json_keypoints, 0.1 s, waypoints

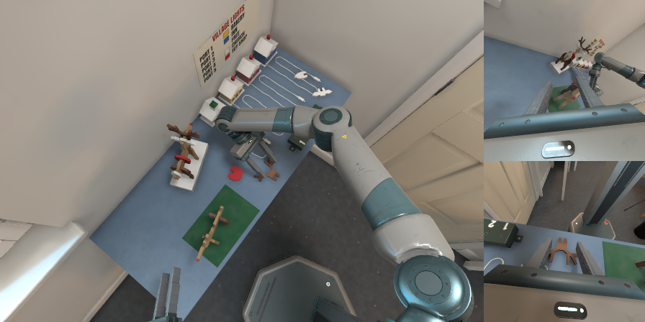R 434 -487 67, -69 16 -71, 22 98 2, 62. L 571 -24 200, 37 -87 -33, -44 -47 76, 62. Base. Camera 408 -164 1119, 11 -28 -95, -92 -40 1
{"right": {"points": [516.3, -507.1, 152.2, 424.8, -527.3, 66.9, 442.6, -447.3, 68.1]}, "left": {"points": [527.6, 80.4, 239.1, 553.4, -43.5, 230.8, 589.5, -4.7, 168.4]}, "base": [0.0, 0.0, 0.000]}

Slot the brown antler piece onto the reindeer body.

{"right": {"points": [516.0, -510.7, 150.0, 424.1, -532.0, 65.3, 442.1, -452.0, 65.2]}, "left": {"points": [527.0, 81.0, 238.4, 553.2, -42.8, 231.2, 589.0, -4.5, 168.3]}, "base": [-0.3, 0.4, 0.001]}
